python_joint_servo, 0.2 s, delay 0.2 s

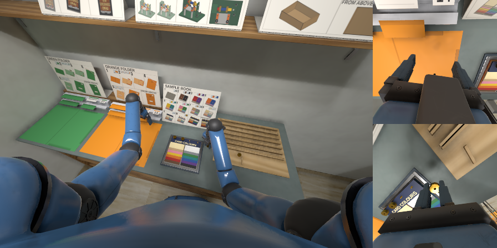R joints -14 10 102 0 -112 -124, 475 -121 88, 0 -1 -100, -67 -74 1, 23. L joints 13 34 69 2 -98 -34, 635 339 111, 8 -1 -100, -36 -93 -2, 94. Torso joints 756. Base. Camera 104 4 832, 58 3 -81, 6 -100 0
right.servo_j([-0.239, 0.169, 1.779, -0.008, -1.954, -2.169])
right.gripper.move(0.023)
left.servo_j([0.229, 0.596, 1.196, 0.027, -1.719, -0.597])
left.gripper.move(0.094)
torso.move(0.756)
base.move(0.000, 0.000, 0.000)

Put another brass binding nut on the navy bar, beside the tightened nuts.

right.servo_j([-0.407, 0.350, 1.523, 0.000, -1.877, -2.725])
right.gripper.move(0.012)
left.servo_j([0.230, 0.597, 1.193, 0.027, -1.718, -0.597])
